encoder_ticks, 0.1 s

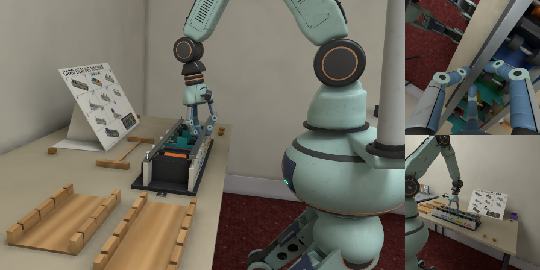R joints 12 24 123 3 40 -13, 314 -69 110, -25 5 -97, 97 0 -25, 34, tips 0 -12 149, 27 15 146, -27 15 146. Torso joints 267. Base. Camera 222 853 368, 10 -96 -28, -99 -12 7
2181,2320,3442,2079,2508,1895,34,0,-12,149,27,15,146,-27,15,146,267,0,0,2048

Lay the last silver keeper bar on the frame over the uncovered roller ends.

2191,2325,3437,2096,2512,1870,19,0,-5,145,26,10,145,-27,11,145,267,0,0,2048
